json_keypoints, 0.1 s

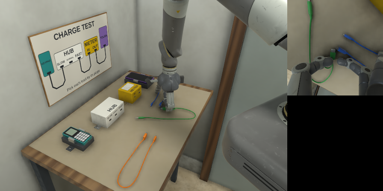R 587 -20 11, -4 2 -100, 90 -42 -4, 10, tips 0 -18 158, 30 125 157, 0 15 160, -30 125 157. Base. Camera -57 481 591, 73 -42 -54, -51 -86 0
{"arm": {"points": [591.4, -21.7, 130.5, 573.5, -13.3, 11.2, 600.4, -25.9, 9.9], "thumb": [0.0, -17.7, 157.7], "index": [30.3, 125.1, 156.7], "middle": [0.0, 15.3, 159.9], "ring": [-30.3, 125.0, 156.5]}, "base": [0.0, 0.0, 0.000]}

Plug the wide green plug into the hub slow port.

{"arm": {"points": [588.5, -19.8, 129.1, 570.5, -11.3, 9.8, 597.9, -24.1, 8.6], "thumb": [0.0, -17.7, 157.5], "index": [30.3, 124.4, 156.9], "middle": [0.0, 15.2, 159.9], "ring": [-30.3, 124.9, 156.6]}, "base": [0.2, 0.0, 0.000]}
